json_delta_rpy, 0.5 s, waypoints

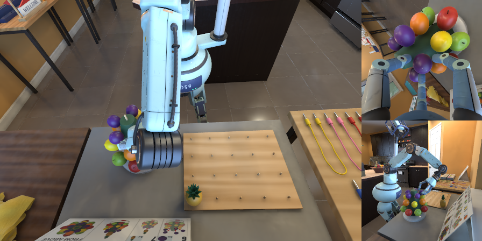R 397 -256 965, -65 -27 -71, 75 -37 -55, 50, tips 0 -33 146, 29 17 146, -28 16 146. Base. Camera 721 -166 1426, -60 10 -80, 25 97 -7

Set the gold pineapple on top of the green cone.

{"arm": {"position": {"x": 24.3, "y": 14.4, "z": 15.0}, "grip": 0.36, "thumb": {"thumb_x": 0.0, "thumb_y": -0.4, "thumb_z": 0.0}, "index": {"index_x": 1.1, "index_y": 0.2, "index_z": 1.0}, "middle": {"middle_x": -0.7, "middle_y": 0.5, "middle_z": -0.1}}, "base": {"forward": 0.0, "left": -0.1, "turn_left": 0.0}}
